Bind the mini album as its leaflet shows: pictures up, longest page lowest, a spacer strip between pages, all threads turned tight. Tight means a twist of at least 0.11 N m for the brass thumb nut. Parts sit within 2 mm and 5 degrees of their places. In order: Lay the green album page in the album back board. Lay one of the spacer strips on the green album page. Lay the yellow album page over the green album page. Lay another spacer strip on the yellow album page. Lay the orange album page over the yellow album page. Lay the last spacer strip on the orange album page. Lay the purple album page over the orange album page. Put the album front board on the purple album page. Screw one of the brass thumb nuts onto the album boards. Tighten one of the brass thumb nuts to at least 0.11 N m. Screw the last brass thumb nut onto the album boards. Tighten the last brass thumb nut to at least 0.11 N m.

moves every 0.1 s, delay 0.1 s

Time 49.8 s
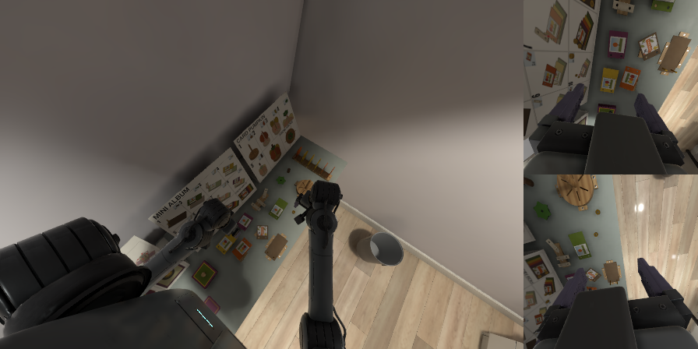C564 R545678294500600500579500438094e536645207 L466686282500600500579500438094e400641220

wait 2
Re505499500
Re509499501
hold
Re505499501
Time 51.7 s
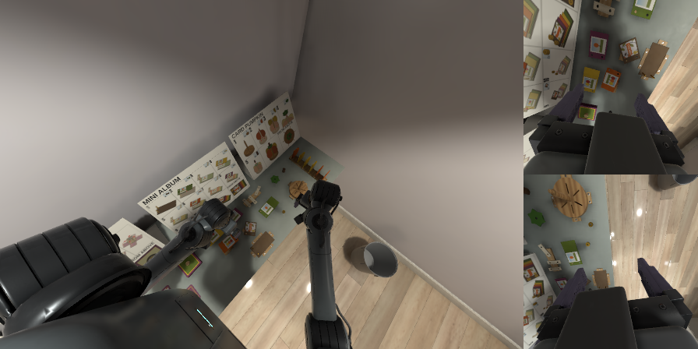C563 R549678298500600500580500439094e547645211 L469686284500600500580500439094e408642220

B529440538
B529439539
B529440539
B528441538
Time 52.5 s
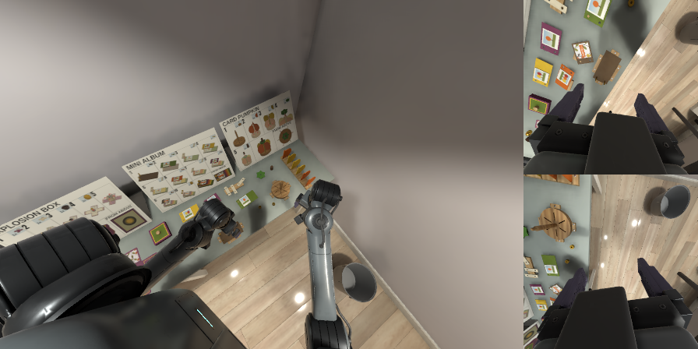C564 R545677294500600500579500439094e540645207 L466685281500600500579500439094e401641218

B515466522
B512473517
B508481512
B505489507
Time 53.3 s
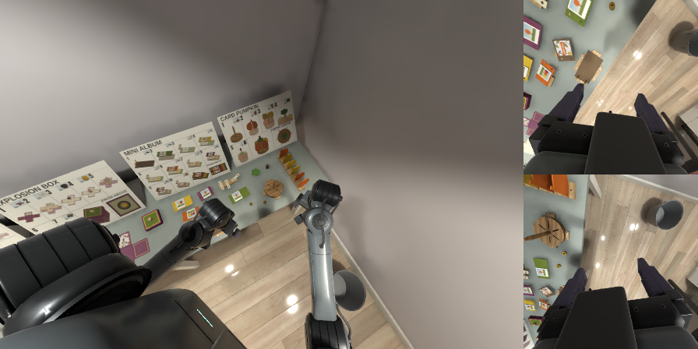C565 R549675291500600500578500438094e543642205 L469683279500600500578500438094e403639218

hold
hold
L502500502501501499500
L506501504503503498500
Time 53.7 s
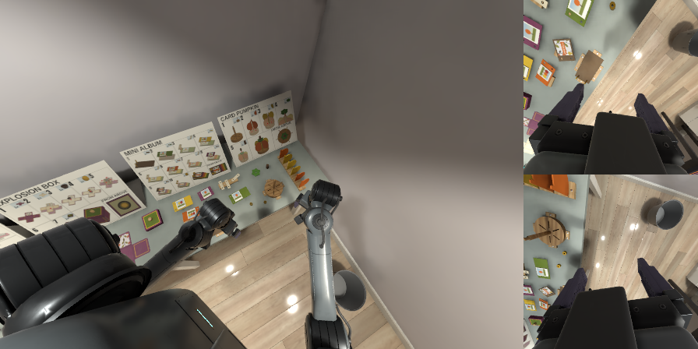C565 R549675291500600500578500438094e543642205 L470683279500600500578500438094e404639218

L511502507505505497500
L517502511506506496500
L522501513508508494500
L527501513510511493500
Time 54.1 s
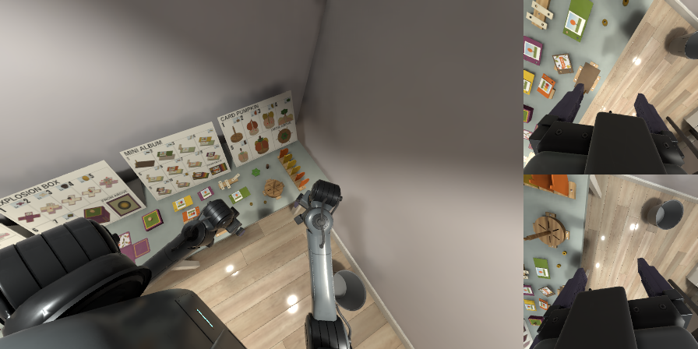C565 R549675291500600500578500438094e543642205 L476684283506600508573501432094e403640221

L531500513512513491500
L536499513513514489500
L540499510513516488500
L543497506513519487500
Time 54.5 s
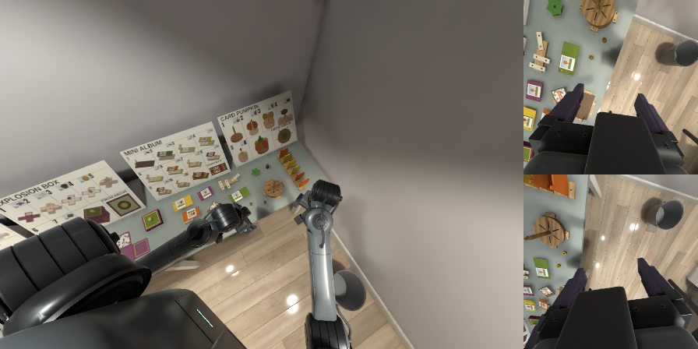C565 R549675291500600500578500438094e543642205 L490684289523595523558506419094e400641230

L545496500513520486500
L545496494512522485500
L543496488512524484500e492496527
L540497478510525483500e488493536
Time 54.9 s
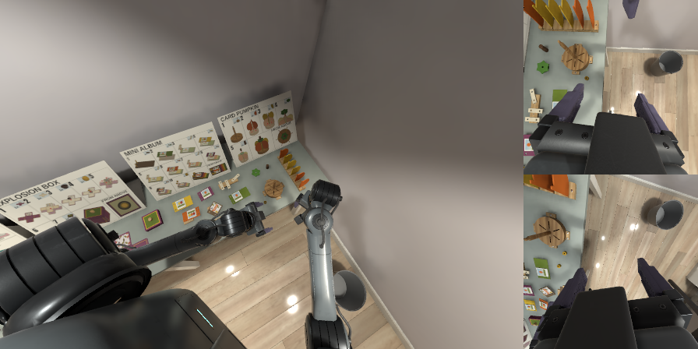C565 R549675291500600500578500438094e543642205 L509682288550582528532513406094e396641243

L533498473508526484500e488490539
L527500466505527484500e491488541
L519503461500527486500e493485549
L507507467493523492500e500484554
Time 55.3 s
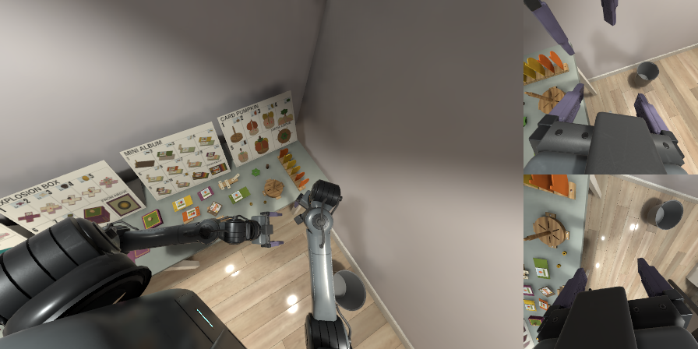C565 R549675291500600500578500438094e543642205 L523682275575565511498519402094e392637260

L498510482488515501500e506484553
L491511497487508509500e511484549
L485512508488504513500e512482545
L478514517489500516500e511480542
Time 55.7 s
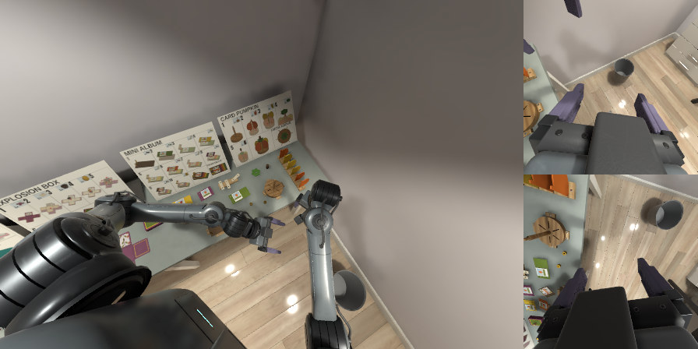C565 R549675291500600500578500438094e543642205 L522686269573567486479503402094e395630281

L472514524491497519500e510478539
L469511530493495520500e509476536
L466509536495492520500e508474532
L463506540497489521500e506473528
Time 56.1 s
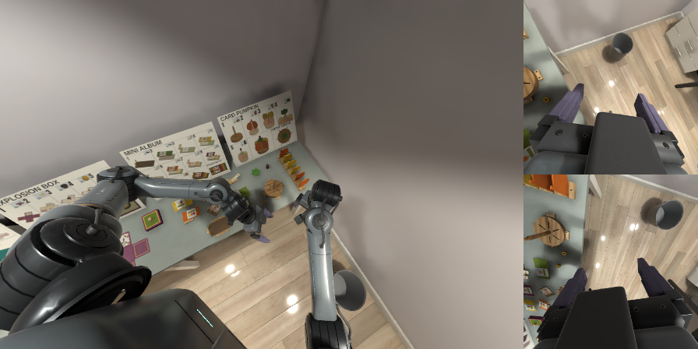C565 R549675291500600500578500438094e543642205 L511691279555581480484487402094e398621298

L462502542498487520500e505473525
L462498543499486519500e503474521
L461495542500485518500e502476518
L463493540502485517500e501477515
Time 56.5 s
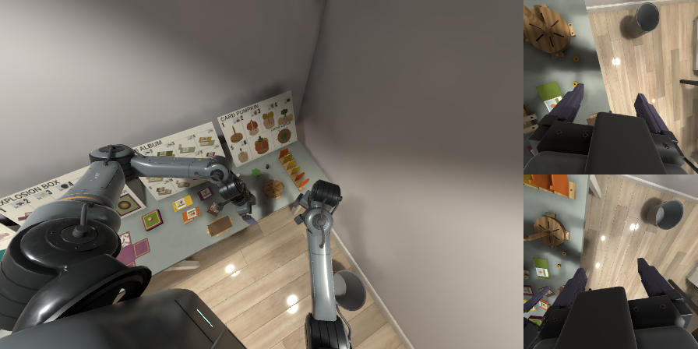C565 R549675291500600500578500438094e543642205 L493692299530594486511482402094e400609309

L465491537503485515500e500479512
L468489533503486513500e499481510
L470489529503487511500e500483508
L474489525503488509500e498486505
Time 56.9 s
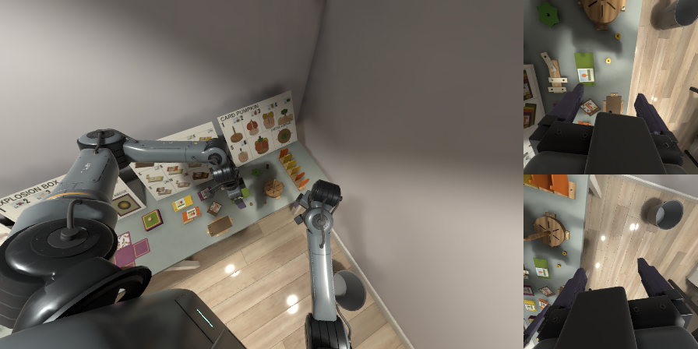C565 R549675291500600500578500438094e543642205 L477688314512599495535491407094e399599314

L479490521502489508500e499489504
L483491516502491506500e500492503
L488493511502494504500e500494502
L492497506501497503500e500496502
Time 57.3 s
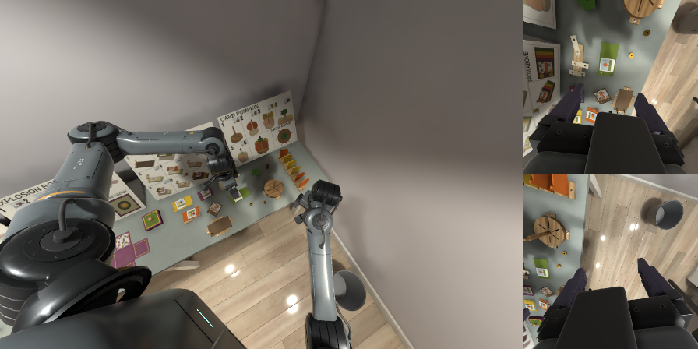C565 R549675291500600500578500438094e543642205 L469684323502600499550499413094e398594316

hold
hold
L501506500500500500472
L501515501
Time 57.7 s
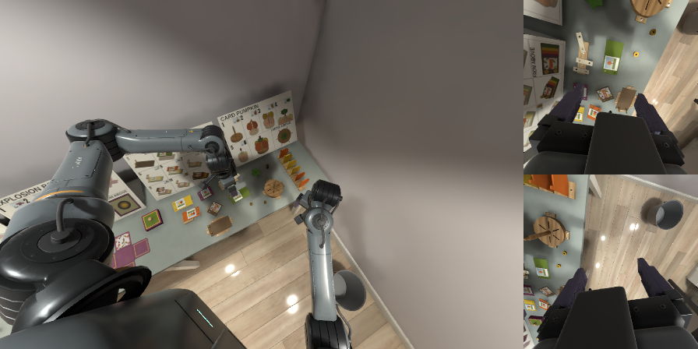C565 R549675291500600500578500438094e543642205 L467683324500600500551500414094e398593317

L500528500
L500539499
L500545500
L500547500
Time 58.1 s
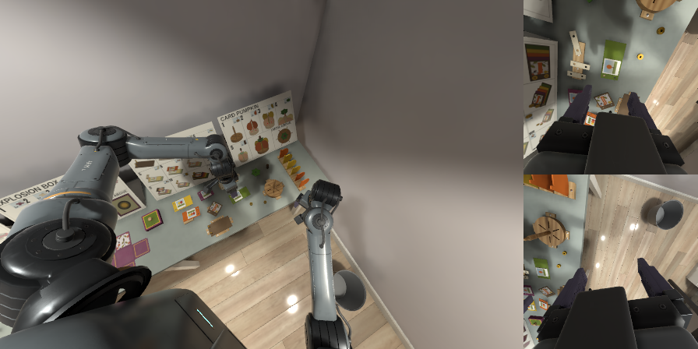C565 R549675291500600500578500438094e543642205 L467697324500600499551500414066e400598316

L500546500
L500543500
L500532500
L500519500
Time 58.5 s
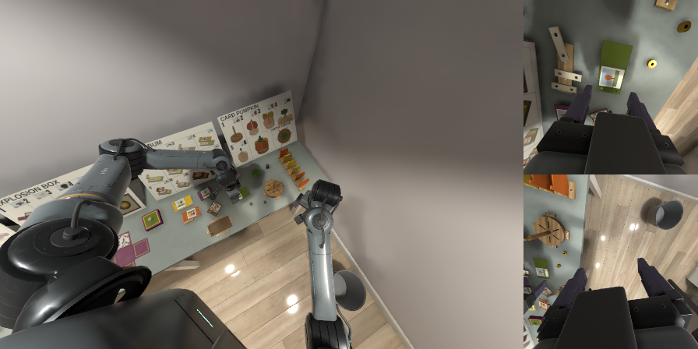C565 R549675291500600500578500438094e543642205 L467717324500600499551500414066e405607313

L500508500
hold
L500500500
hold
L500501500
L498504500
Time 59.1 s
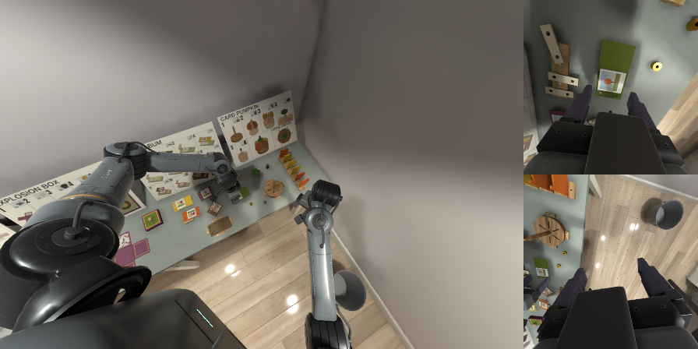C565 R549675291500600500578500438094e543642205 L467720324500600500551500414066e407609312

L497507499
L497510499
L498511499
L499510499
